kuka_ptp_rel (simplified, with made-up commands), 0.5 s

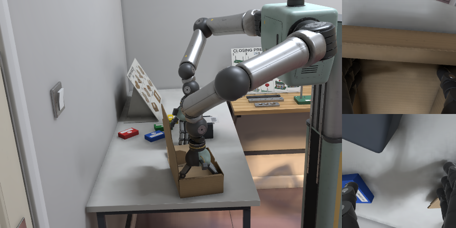R joints 84 52 -121 113 -50 -33 31, 475 -284 846, 29 -6 -95, -35 92 -16, 126, tips 0 -75 145, 23 74 146, 0 74 146, -23 70 148. L joints 79 29 -116 99 -59 -13 -19, 449 130 819, -1 -3 -100, 100 4 -1, 121, tips 0 70 145, 23 -69 147, 0 -69 146, -23 -68 147. Torso joints 824. Base. Camera 657 1471 1598, -8 -94 -34, -99 11 -6

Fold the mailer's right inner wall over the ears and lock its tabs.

R: PTP_REL {A1 -2.77, A2 4.21, A3 1.69, A4 5.93, A5 2.61, A6 -6.28, A7 14.03}
R: SET_ring({ring_x 0.0, ring_y 3.4, ring_z -2.1})
L: PTP_REL {A1 0.09, A2 0.06, A3 0.04, A4 0.07, A5 -0.08, A6 0.07, A7 0.02}
L: GRIP(125.7)
L: SET_index({index_x 0.0, index_y -1.0, index_z -0.7})
SET_torso({t1 -1.0})
